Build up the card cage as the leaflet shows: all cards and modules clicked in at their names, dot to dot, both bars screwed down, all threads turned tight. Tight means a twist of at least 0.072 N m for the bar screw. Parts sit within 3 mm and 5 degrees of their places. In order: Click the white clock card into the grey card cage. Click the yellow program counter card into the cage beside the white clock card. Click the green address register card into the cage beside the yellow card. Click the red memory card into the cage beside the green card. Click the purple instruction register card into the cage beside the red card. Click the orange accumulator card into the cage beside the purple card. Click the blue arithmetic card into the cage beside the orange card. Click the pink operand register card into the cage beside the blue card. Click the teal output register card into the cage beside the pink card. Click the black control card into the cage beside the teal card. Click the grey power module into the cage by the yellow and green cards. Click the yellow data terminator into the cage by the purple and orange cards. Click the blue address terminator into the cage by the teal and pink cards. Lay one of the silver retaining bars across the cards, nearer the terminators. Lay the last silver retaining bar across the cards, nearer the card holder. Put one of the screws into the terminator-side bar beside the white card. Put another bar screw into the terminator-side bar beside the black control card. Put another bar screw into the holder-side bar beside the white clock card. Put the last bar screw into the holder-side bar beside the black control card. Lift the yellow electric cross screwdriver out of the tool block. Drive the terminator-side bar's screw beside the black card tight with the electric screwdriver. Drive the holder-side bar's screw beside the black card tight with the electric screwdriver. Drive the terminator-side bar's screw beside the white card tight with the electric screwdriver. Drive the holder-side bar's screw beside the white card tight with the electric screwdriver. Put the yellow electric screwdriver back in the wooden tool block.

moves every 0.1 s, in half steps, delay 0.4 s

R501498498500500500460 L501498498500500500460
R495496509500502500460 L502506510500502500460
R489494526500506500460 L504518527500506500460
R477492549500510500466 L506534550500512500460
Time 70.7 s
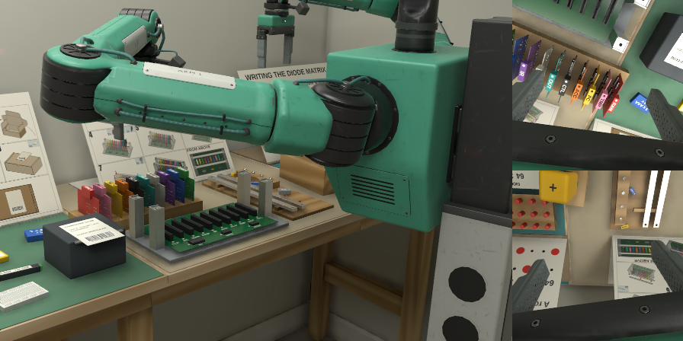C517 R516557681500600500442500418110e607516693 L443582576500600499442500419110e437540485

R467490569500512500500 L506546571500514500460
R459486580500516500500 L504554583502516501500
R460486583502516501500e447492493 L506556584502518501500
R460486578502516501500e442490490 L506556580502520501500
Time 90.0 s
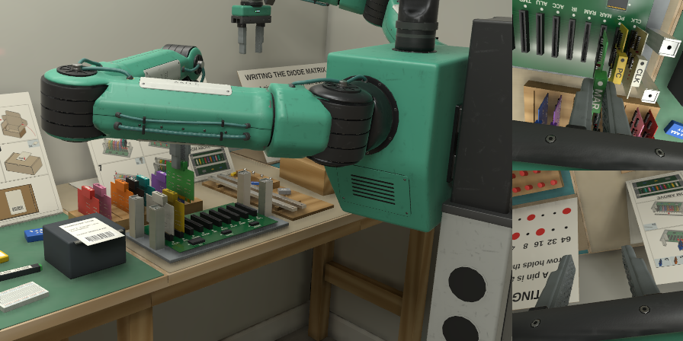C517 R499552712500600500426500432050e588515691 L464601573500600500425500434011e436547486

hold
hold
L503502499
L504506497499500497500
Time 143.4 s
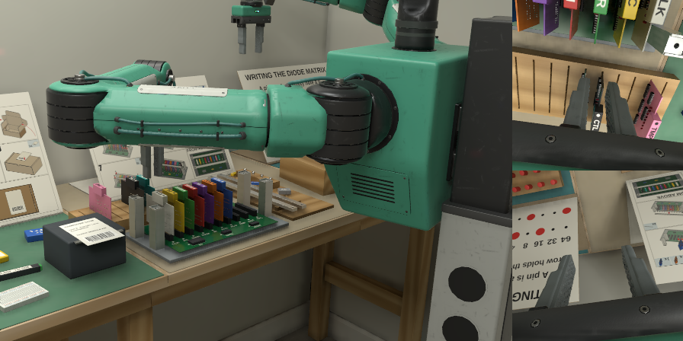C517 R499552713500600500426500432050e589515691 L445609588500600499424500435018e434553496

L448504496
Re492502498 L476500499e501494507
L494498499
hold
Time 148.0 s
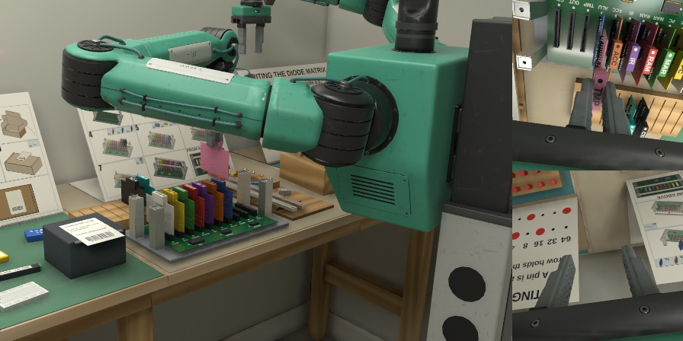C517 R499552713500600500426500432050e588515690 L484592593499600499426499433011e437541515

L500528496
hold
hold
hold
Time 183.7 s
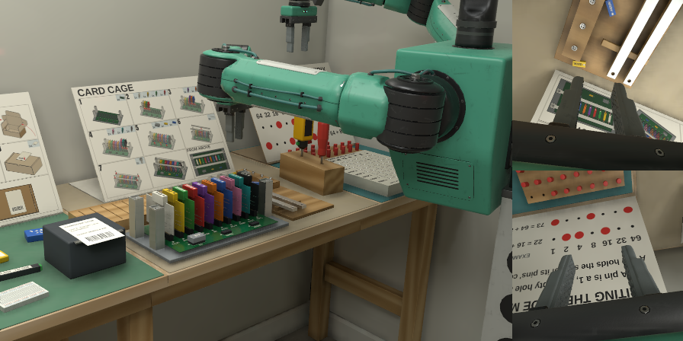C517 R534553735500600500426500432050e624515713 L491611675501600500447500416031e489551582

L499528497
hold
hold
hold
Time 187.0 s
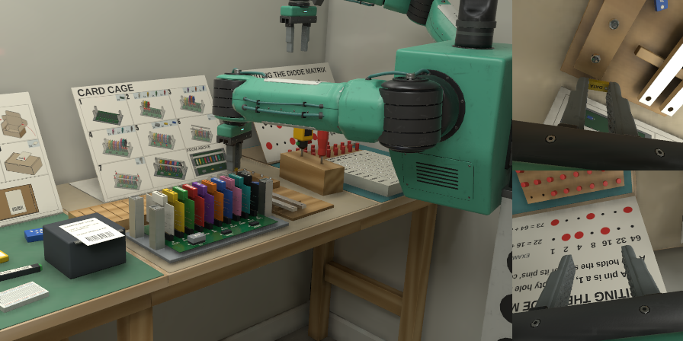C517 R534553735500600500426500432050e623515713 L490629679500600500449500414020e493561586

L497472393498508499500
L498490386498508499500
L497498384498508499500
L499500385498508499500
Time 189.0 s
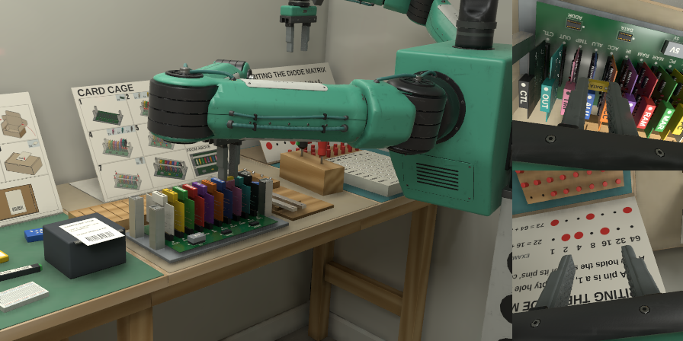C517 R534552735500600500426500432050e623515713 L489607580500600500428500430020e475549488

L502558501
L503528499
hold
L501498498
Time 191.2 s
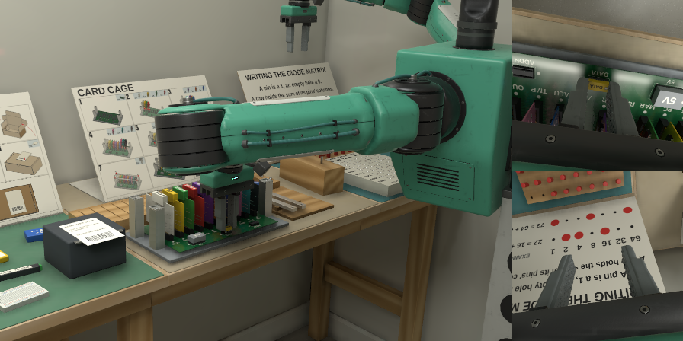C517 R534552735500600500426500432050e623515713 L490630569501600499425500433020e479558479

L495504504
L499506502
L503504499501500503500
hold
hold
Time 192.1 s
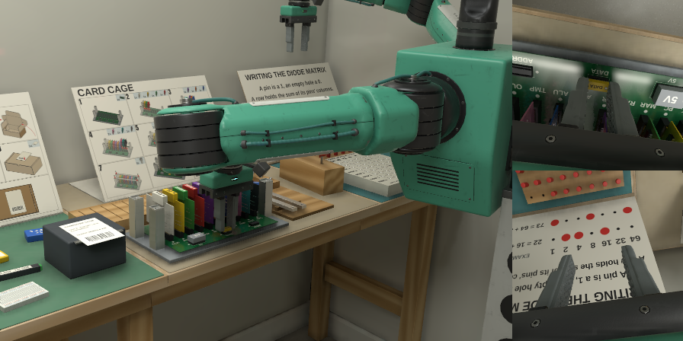C517 R534552735500600500426500432050e623515713 L489631570500600499426499433020e479558480

L501530498
L501528498
L501514498
L501500498
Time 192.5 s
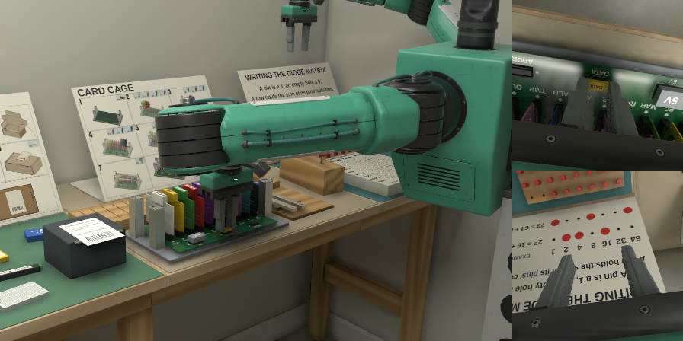C517 R534552735500600500426500432050e623515713 L489631570500600499426499433020e479558480

L501496498
hold
hold
hold
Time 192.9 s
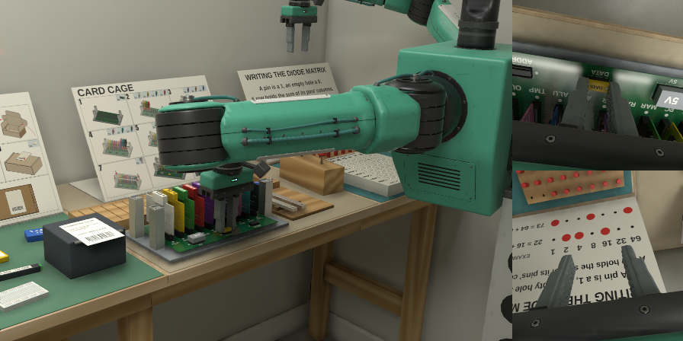C517 R534553735500600500426500432050e623515713 L489632570500600499426499433020e478558480

L503498499
hold
hold
hold
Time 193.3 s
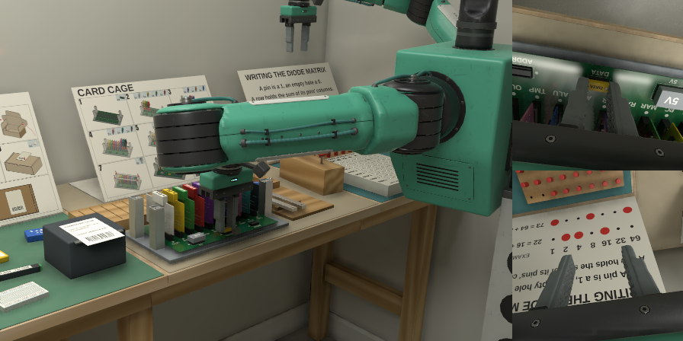C517 R534552735500600500426500432050e623515713 L489632570500600499426500433020e479558480

L501498498500500500510
L501498498500500500507
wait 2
L503498499
L503478499
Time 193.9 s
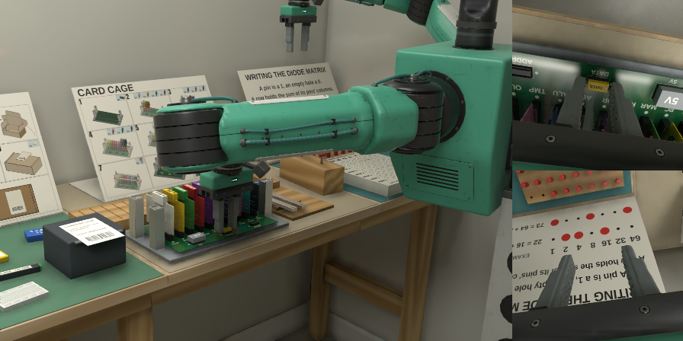C517 R534552735500600500426500432050e623515713 L489632570500600499426499433028e479558480

L503452499
L501424498
L502404501500498500500
L506406519500492500500
L509424543500484500488
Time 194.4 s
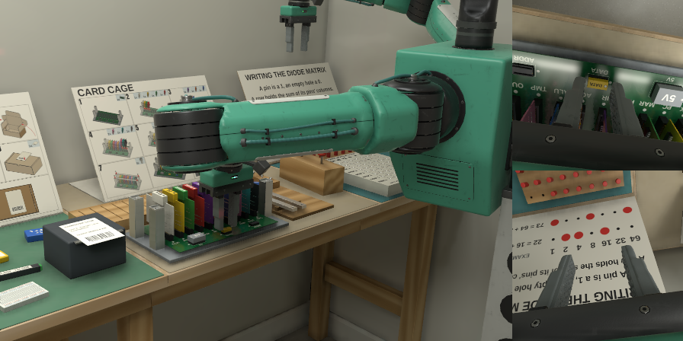C517 R534553735500600500426500432050e623515713 L489629569500600499426499433027e479557480

L513452574500478500500e470472581
L517476599500476500500e466476611
L519490611500476500500e468484623
L519498611500478500500e476492620
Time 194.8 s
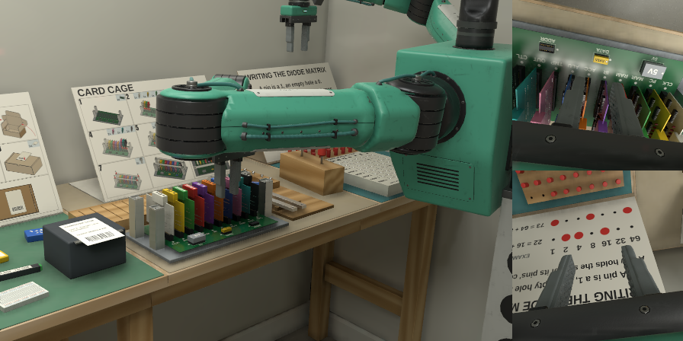C517 R534552735500600500426500432050e623515713 L490611572500600499428499430027e479552479

L518498610502478501500e484494618
L518498608502478501500e493494618
L519498611502478501500
L520500609502480501500
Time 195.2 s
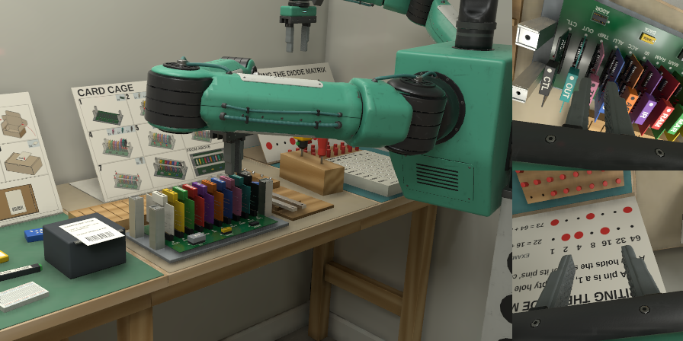C517 R534553735500600500426500432050e623515713 L492606593500600499441499419015e472547500

L518498610503480499500
L517498608503478499500
L518498608502478501500
L518500608502478501500
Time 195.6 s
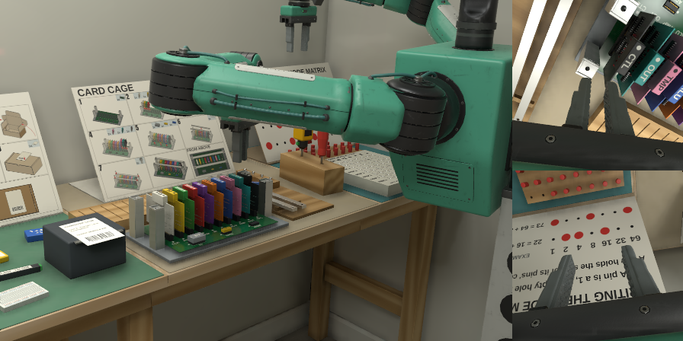C517 R534553735500600500426500432050e623515713 L496606620500600499457499410015e470545531

L516514605502476501500
L514536595502474501500
L511566571502474501500e531534570
L504588540504476502500e519544541
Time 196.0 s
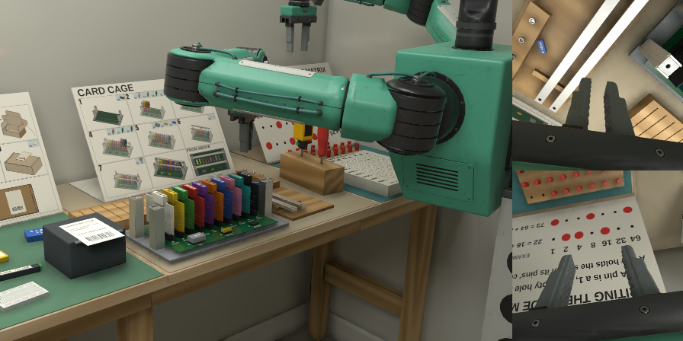C517 R534553735500600500426500432050e623515713 L499606640500600499470499405015e473545548

L500586513503480499500
L498566499503488499500
L497534496502494501500
L500512496
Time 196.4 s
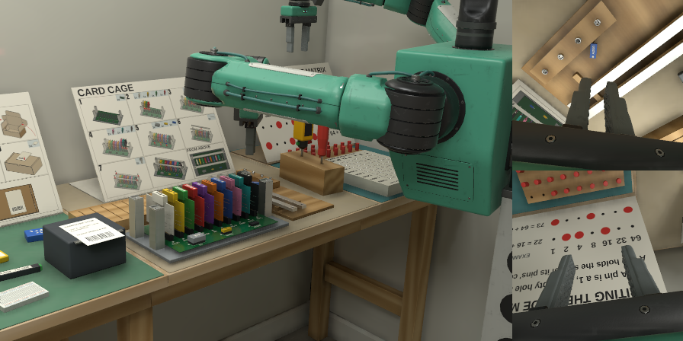C517 R534553735500600500426500432050e623515713 L501616659500600499488499401015e481549568

hold
hold
L499498497
hold
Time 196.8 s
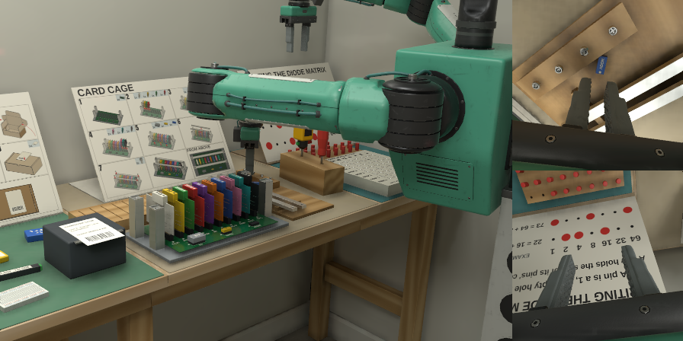C517 R534553735500600500426500432050e623515713 L501628660500600500496500400015e482557570

L499498497
hold
L500498496
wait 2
L502506496500498500500
L502514496
L502516496500498500500
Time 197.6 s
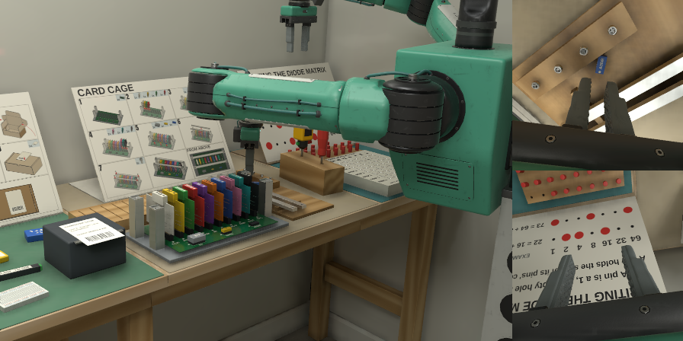C517 R534553735500600500426500432050e623515713 L501628659500600500496500400015e482557570

L502514496
L502518496
L501524498
L501516498
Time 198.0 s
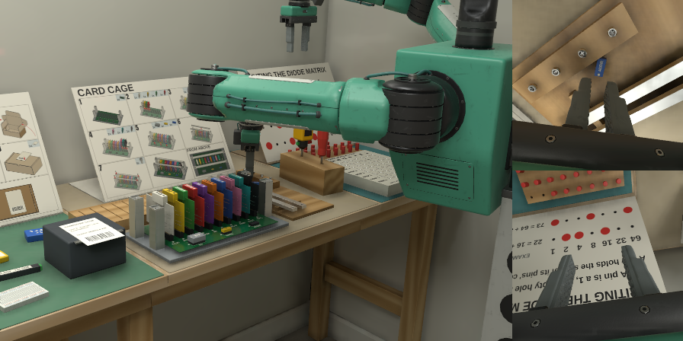C517 R534553735500600500426500432050e623515713 L501630659500600500497500400015e482558570

L501504498
hold
L501498498500500500494
hold
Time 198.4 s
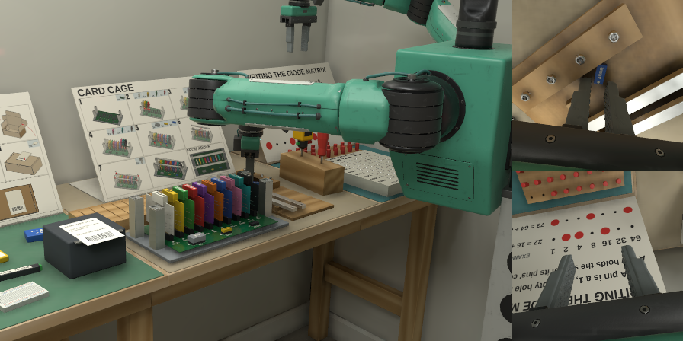C517 R534553735500600500426500432050e623515713 L501635659500600500497500400015e482561570

L502498496
L507496490500504500500
L511496483500510500500
L515496480502512501500
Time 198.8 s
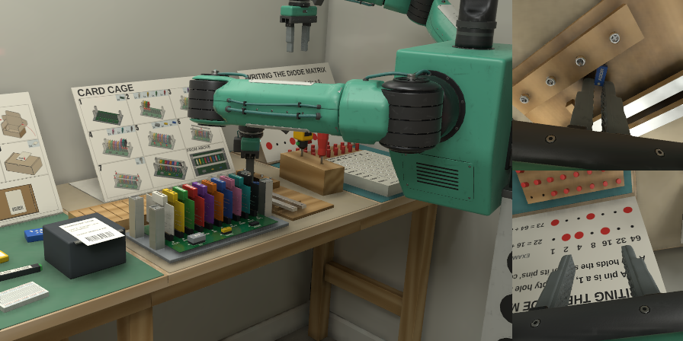C517 R534553735500600500426500432050e623515713 L501635659500600500497500400009e482561570

L515496479502512501500
L515498479500512500500
L515498480500512500500
L515498480500510500500
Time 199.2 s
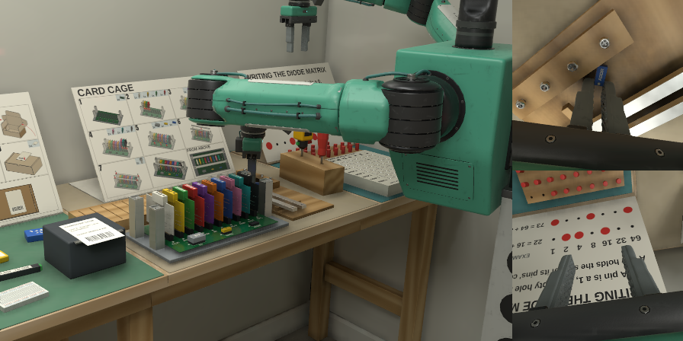C517 R534553735500600500426500432050e623515713 L503634657500600500493500400009e481560569

L515498480500510500500
L516500481500512500500
L514500482500510500500
L509500487499506497500
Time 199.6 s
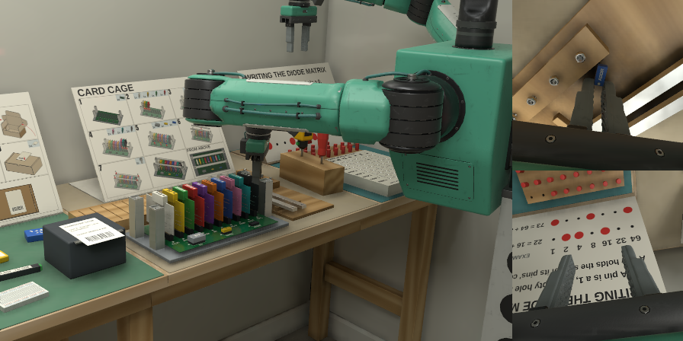C517 R534553735500600500426500432050e623515713 L506634654500600500484500401009e480560567

hold
L501500498500500500500
hold
L501498498
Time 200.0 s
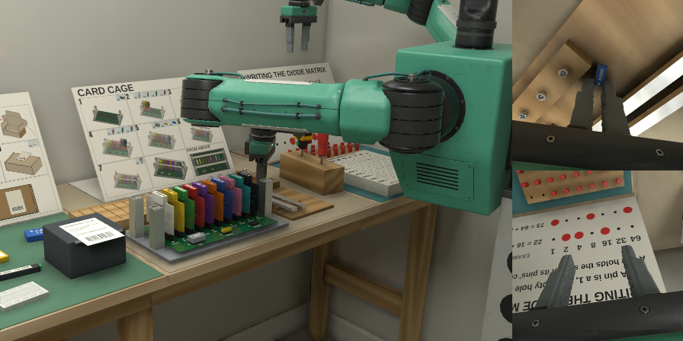C517 R534553735500600500426500432050e623515713 L509634650500600500477500403009e479560565

L501498498500500500507
hold
hold
hold
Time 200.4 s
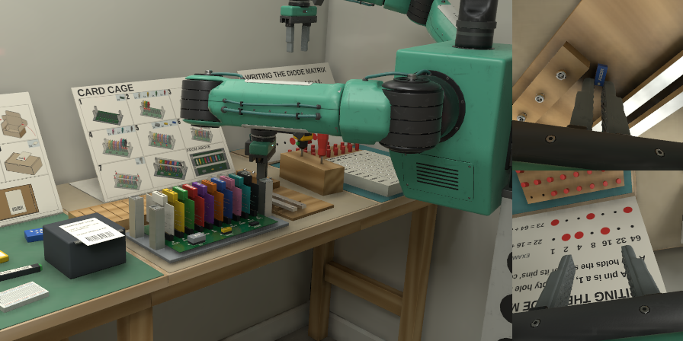C517 R534553735500600500426500432050e623515713 L509635650500600500477500403009e479560564

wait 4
L500494496
L500476496
L501458498500504500500
L501456498500526500500
L504466497500552500500
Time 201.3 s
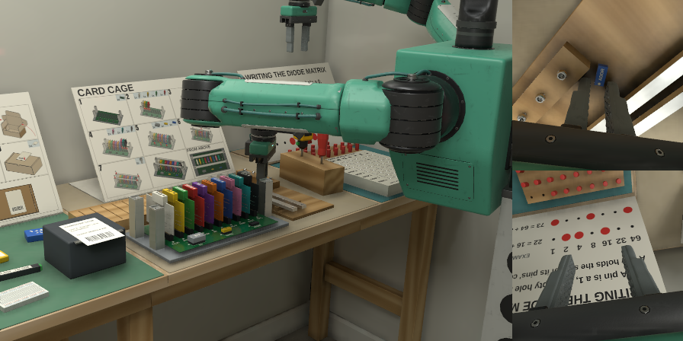C517 R534553735500600500426500432050e623515713 L509635650500600500477500403016e479560565

L505478496500570500500
L505484496500580500514
L507488495500584500500
L512492495500584500500
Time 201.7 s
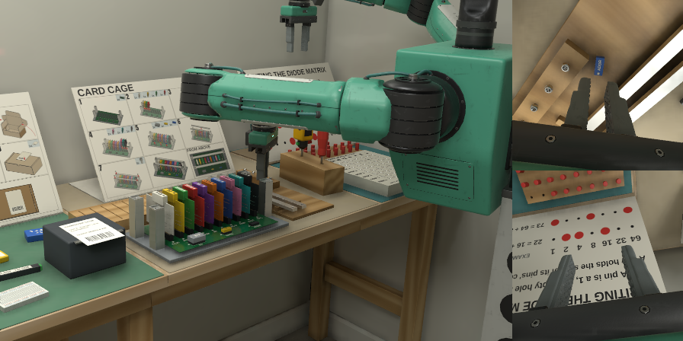C517 R534553735500600500426500432050e623515713 L509627650500600500465500406016e479556564

L514498494502584501500e502498505
Re494498499 L513504496502584501500e504498506
L509508496499582502500
L505510496499578502500
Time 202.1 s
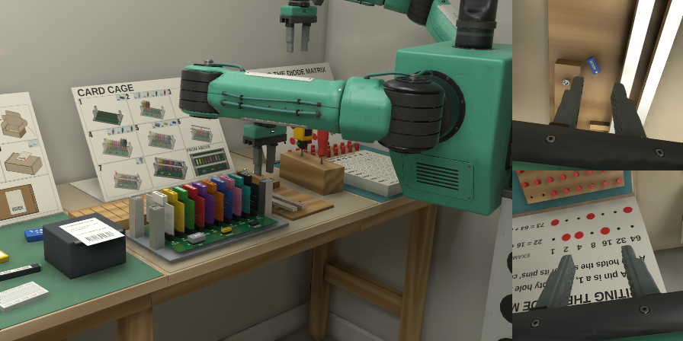C517 R534553735500600500426500432050e623515713 L511624650500600500419500441030e479555564

L501512498500558500500
L499512497500536500500
L501508498500518500500
hold
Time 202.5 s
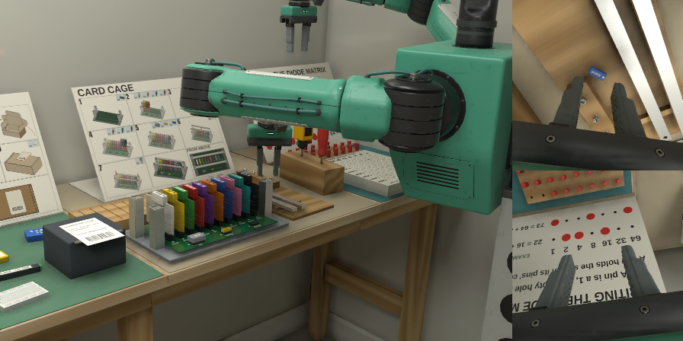C517 R534553735500600500426500432050e624514713 L513626649500600500400500498030e479554564

hold
hold
L499510497500502500500
L500522496500504500500
